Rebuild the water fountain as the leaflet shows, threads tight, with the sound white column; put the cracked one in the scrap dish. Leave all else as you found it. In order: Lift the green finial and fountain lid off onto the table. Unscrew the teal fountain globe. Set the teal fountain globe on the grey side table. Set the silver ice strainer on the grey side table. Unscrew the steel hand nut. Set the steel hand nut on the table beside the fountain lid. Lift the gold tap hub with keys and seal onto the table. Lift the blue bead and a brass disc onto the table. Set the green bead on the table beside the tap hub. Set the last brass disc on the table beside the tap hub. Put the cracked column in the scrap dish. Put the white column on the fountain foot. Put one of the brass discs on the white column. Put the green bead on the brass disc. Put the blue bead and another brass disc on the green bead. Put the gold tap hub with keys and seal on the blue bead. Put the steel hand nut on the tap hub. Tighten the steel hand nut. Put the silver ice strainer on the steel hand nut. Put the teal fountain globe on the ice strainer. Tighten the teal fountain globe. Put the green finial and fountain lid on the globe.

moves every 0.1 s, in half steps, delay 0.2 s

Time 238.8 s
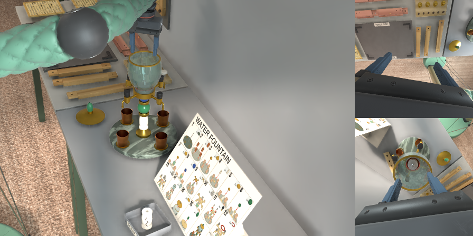C535 R484700633499600500402499520068e452624511 L416676766500600500511500401110e305676791

R497498497500388500500
R499506499500388500500e517542509
R497516497500388500500
R497524497500388500500
R497530497500388500500e515550510
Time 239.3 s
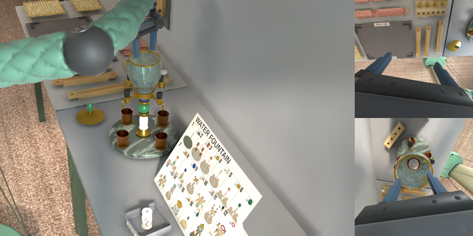C535 R484700633500600500441500419068e455633509 L416676766500600500511500401110e305676791

R499528499501388499500e513542513
R497522497501386499500e511540511
R497512497500388500500e510534510
R497504497500388500519
R499498499500420500500
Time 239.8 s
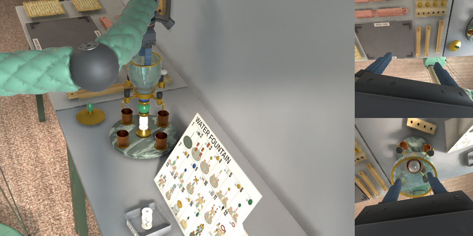C535 R484708633500600500539500408068e457644508 L416676766500600500511500401110e305676791

R497498497500466500500
hold
hold
hold
R497498497500548500500
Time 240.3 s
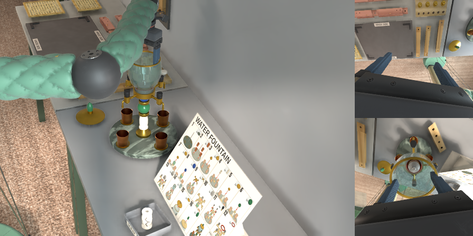C535 R484708633500600500583500444083e458648508 L416676766500600500511500401110e305676791

R497498497500594500500e500484517
R497498497500610500500
R497498497500610500500
R497498497500612500500
R497498497500614500500e498480518
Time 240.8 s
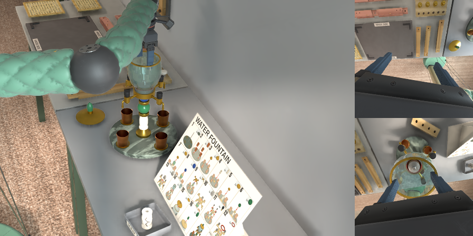C535 R484708633500600500542500409083e458644508 L416676766500600500511500401110e305676791

R497498497500612500500
R497498497500610500500
R497498497500604500500e498482518
R497498497500594500500
R497498497500584500500
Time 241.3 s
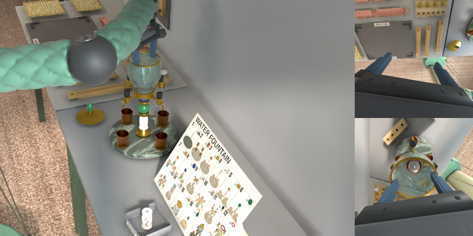C535 R484709633500600500435500424083e456638509 L416676766500600500511500401110e305676791

R497498497500574500500e498484518
R497498497500562500500
R497498497500552500500
R497498497500546500500
R497498497500546500500
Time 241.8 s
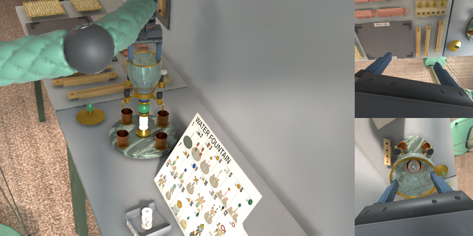C535 R484709633500600500401500484083e454632511 L416676766500600500511500401110e305676791

R497498497500546500500
R497498497500546500500
R497498497500546500500e500490520
R497498497500546500500
R497498497500546500500
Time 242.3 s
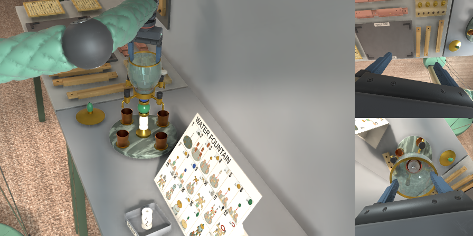C535 R484709633500600500404500526083e454629511 L416676766500600500511500401110e305676791

R496498496500546500500
R496498496500546500500
R497498497500546500500
R496498496500546500500e500490520
R496498496501546501500
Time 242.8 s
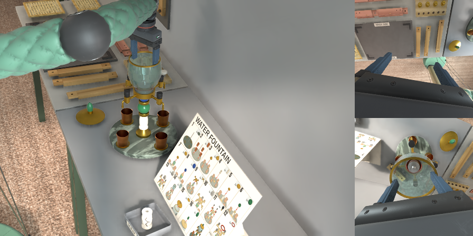C535 R484709633501600500424500565083e452625513 L416676766500600500511500401110e305676791

R497498497501546501500
R497498497500546500500
R496498496501546501500
R497498497501548501500
R496498499500546500500e497488523
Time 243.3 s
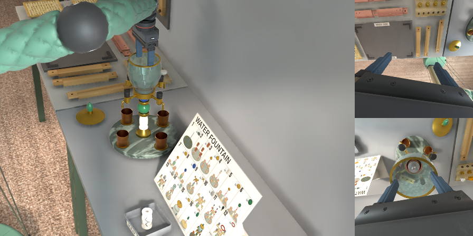C535 R484709633500600500458500591083e451621514 L416676766500600500511500401110e305676791

R496498499500546500500
R496498499501546501500
R497498497501546501500
R497498497500546500500
R497498497500546500500
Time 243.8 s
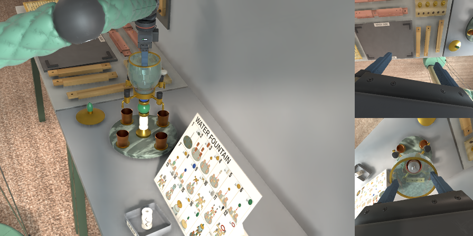C535 R484709633500600500497500600083e449616516 L416676766500600500511500401110e306676791

R496498499500546500500
R496498499500546500500e497488523
R496498499501546499500
R496498499500546500500
R496498499500544500500
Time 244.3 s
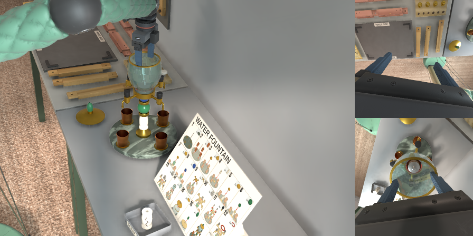C535 R484709633500600500544500590083e447611518 L416676766500600500511500401110e305676791

R496498499501544499500
R496498499501546499500
R496498499500546500500
R496498499501546499500e495486527
R496498499501544499500
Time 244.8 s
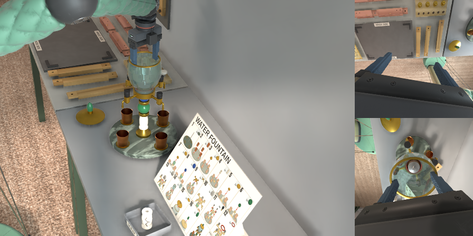C535 R484709633500600500577500564083e444606521 L416676766500600500511500401110e305676791

R496498499500528500500
R497498497500496500500
hold
hold
hold
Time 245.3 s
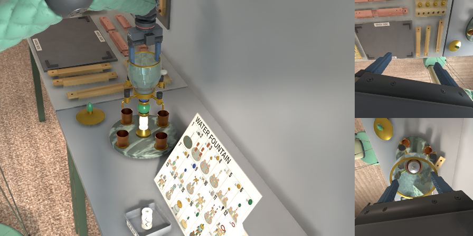C535 R484709633500600500588500547083e442602523 L416676766500600500511500401110e305676791

hold
R497498497500506500500
R497498497500512500500
R497498497500516500500
R497498497500516500500
R497498497500512500500
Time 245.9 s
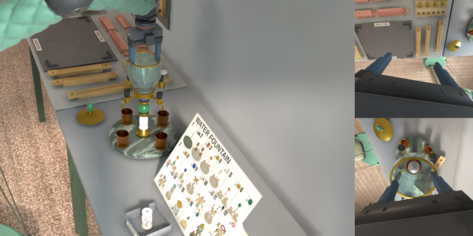C535 R484709633500600500590500544083e442602524 L416676766500600500511500401110e305676791

R497498497500508500500
R497498497500508500500
R497498497500508500500
R497498497500508500500
R497498497500500500500
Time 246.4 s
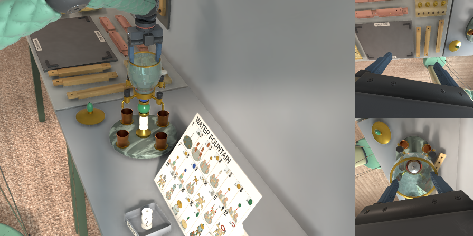C535 R484709633500600500594500535083e442601524 L416676766500600500511500401110e305676791

hold
hold
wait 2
R497498497500508500500
R497498497500514500500
R497498497500518500500
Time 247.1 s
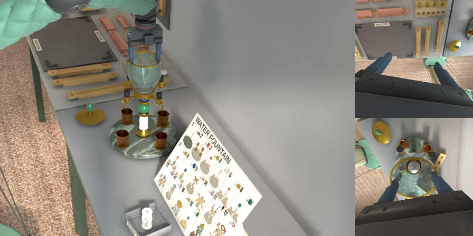C535 R484709633500600500594500535083e442601524 L416676766500600500511500401110e305676791

R497496497500496500500
R497496497500492500500
hold
hold
hold
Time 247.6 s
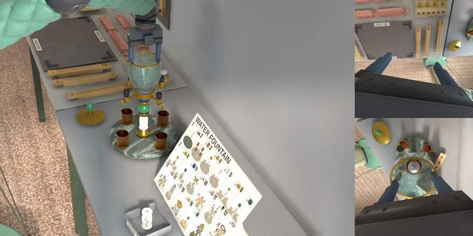C535 R484709633500600500594500534083e442601524 L416676766500600500511500401110e305676791

R497496497500502500490
R497496497500502500490
R497498497500502500490
R497498497500502500473
hold
hold
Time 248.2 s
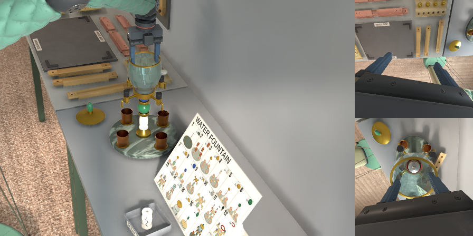C535 R484709633500600500594500533073e441601525 L416676766500600500511500401110e305676791

hold
hold
R497490497
R497478497
R493460501501496499500
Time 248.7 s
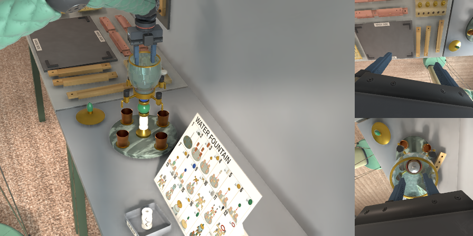C535 R484709633500600499594500533046e441601525 L416676766500600500511500401110e305676791

R483440505501488499500
R466440514500476500500
R442456526500458500500
R426486536500444500500
R422512540500440500500
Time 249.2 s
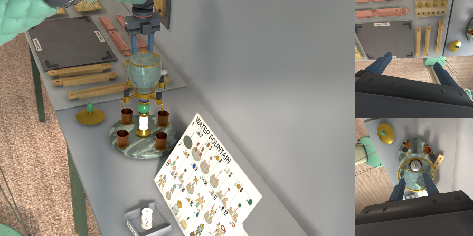C535 R481698635500600500591500542046e439597523 L416676766500600500511500401110e305676791

R420536541500442500500
R429556536500448500500
R432570533501450501500
R434574530501452501500
R436578529500454500500e527548560
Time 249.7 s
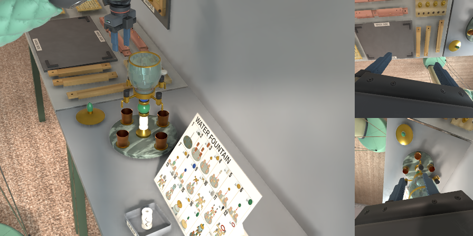C535 R463702645501600500562500578046e442601529 L416676766500600500511500401110e306676791

R442578526500458500500e525548560
R444584526500460500500e526554561
R450586523501464499500
R453588521501468499500
R457594519501470501500
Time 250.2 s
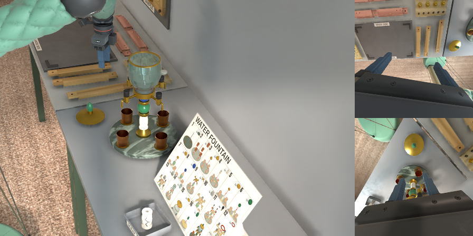C535 R445726654500600500520500598046e448612542 L416676766500600500511500401110e306676791

R463592516501472501500
R462594518500472500500
R463590516501474499500
R469586514501478499500e510562557
R476574510500482500500e508556551
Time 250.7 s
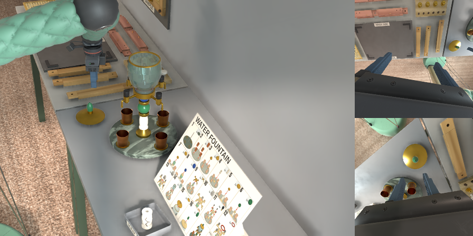C535 R435752660500600500492500600046e454627555 L416676766500600500511500401110e306675791

R484552504500490500500
R492528500
hold
hold
R499496499
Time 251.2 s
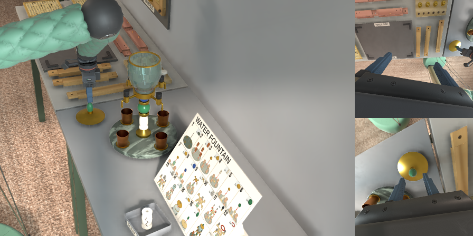C535 R429769663500600500479500598046e455637565 L416676766500600500511500401110e306675791

hold
hold
R499508496500498500500
R499522493
R499540493
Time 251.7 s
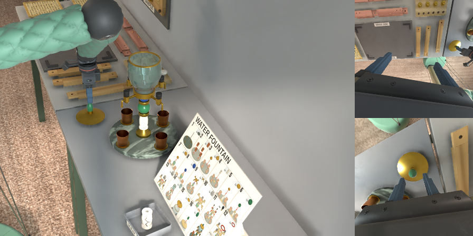C535 R430769663500600500479500598046e455638565 L416676766500600500511500401110e306675791

R500550497
R499546499
R499528499501498499460
R497512497501498499460
R497502497500500500460
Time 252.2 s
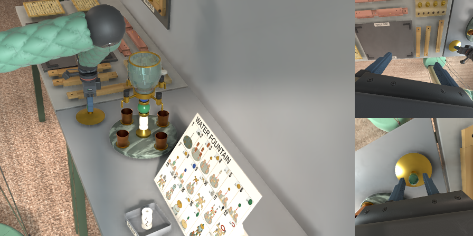C535 R430780662500600500478500598046e457645567 L416676766500600500511500401110e306675791

R497496497500502500471
hold
R500496497
R500494497
R500482497
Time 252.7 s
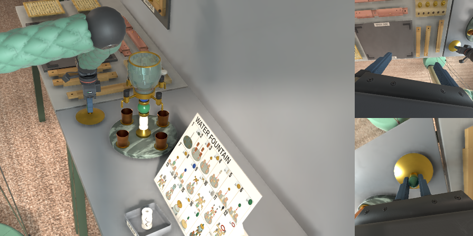C535 R429782662500600500478500598024e457646568 L416676766500600500511500401110e306675791

R500464497500498500500
R506434494500492500500e495466486
R511406492500488500500e493452473
R520392486500484500500
R526390483500478500500
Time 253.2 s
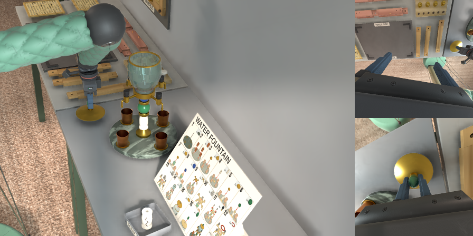C535 R430775662500600500475500597024e456641565 L416676766500600500511500401110e306675791

R529392481500476500500
R530392482500476500500
R533390482500474500500
R530392482500474500500e491466456
R530388482500474500500e489464457
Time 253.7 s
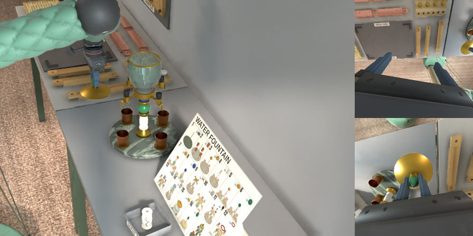C535 R438746658500600500457500590024e454627550 L416676766500600500511500401110e306675791

R529390481500476500500
R531390481500476500500
R529394481500476500500
R531388481501474499500
R533390479500472500500e489480472
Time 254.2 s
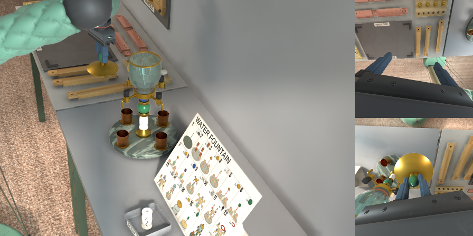C535 R446718654500600500437500578024e451616535 L416676766500600500511500401110e305675791

R540396475500466500500e490486473
R548408472500458500500
R566434464500448500500
R576462457499442499500
R580484453501438499500
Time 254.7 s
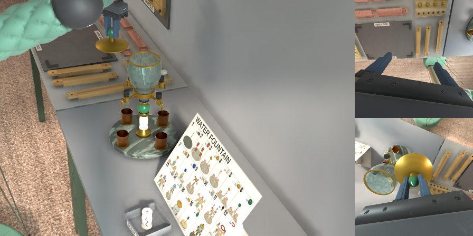C535 R457691648500600500417500555024e447611523 L416676766500600500511500401110e306676791

R580496453501434499500e519548476
R576512457500438500500e520550483
R564522463499444499500e520550492
R543530475499462499500e518544499
R520528486500482500500e513530507
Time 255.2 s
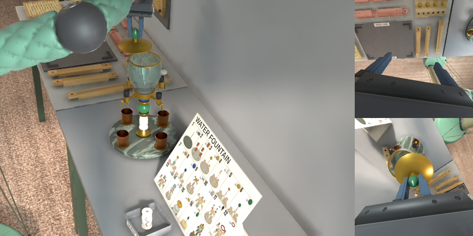C535 R478687636500600500400500502024e451621512 L416676766500600500511500401110e305676791

R506516494
R499502496501498499500
hold
R497494497
hold
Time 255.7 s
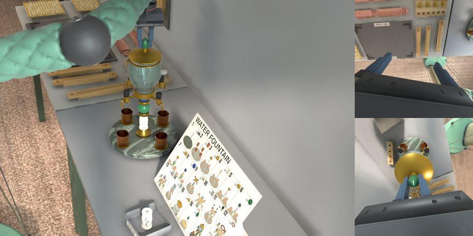C535 R484694633500600500401500483024e452627510 L416676766500600500511500401110e305676791

R499500499
R496506499
R496508499
R497508497
R497506497
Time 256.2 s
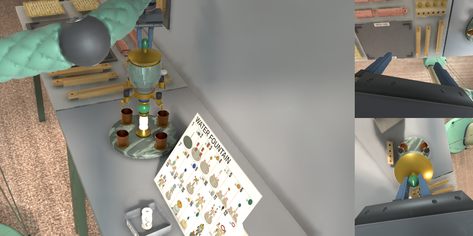C535 R484694633500600500401500483024e453627510 L416676766500600500511500401110e305676791

R497506497
hold
hold
R497498497500500500522
hold
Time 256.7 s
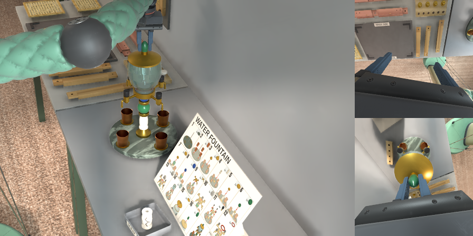C535 R484697633500600500401500483024e453628510 L416676766500600500511500401110e305676791

hold
hold
hold
R500490497
R500478497
R497454497
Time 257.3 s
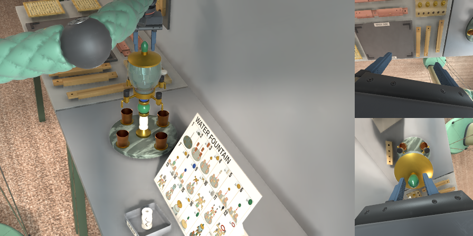C535 R484697633500600500401500483046e453628510 L416676766500600500511500401110e305676791

R494430497
R479422484
R455434465e483470477
R436458448e481476460
R423476438e480484447
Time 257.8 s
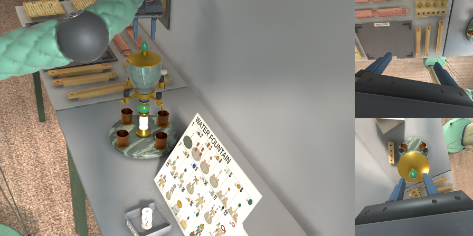C535 R484686633500600500401500483046e451623509 L416676766500600500511500401110e305676791

R422490437
R425494439
R438498451
R459498470
R476498484
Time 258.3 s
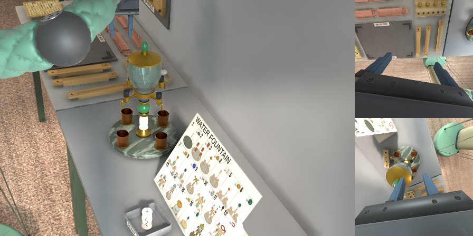C535 R464678618500600500401501483046e443618492 L416675765500600500511500401110e305676791

hold
R496498496
hold
hold
hold
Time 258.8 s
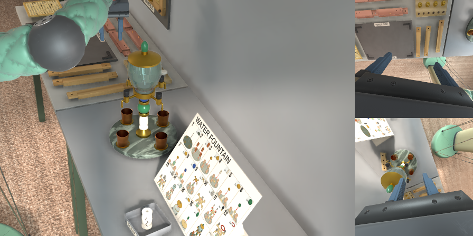C535 R458678614500600500401500483046e442618488 L416676766500600500511500401110e305676791

hold
R497498497
hold
hold
hold
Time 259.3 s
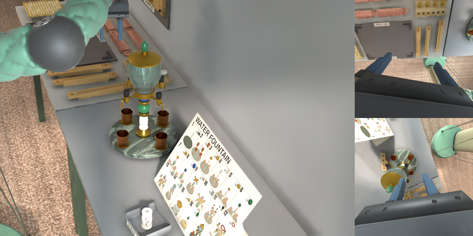C535 R458678614500600500401500483046e442618488 L416676766500600500511500401110e305676791

hold
hold
hold
hold
hold
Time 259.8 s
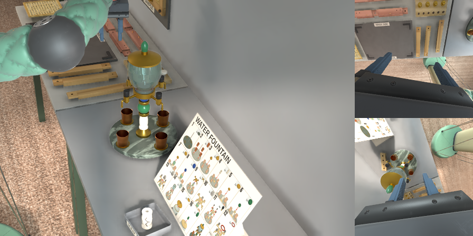C535 R458678614500600500401500483046e442618488 L416676766500600500511500401110e305676791

done
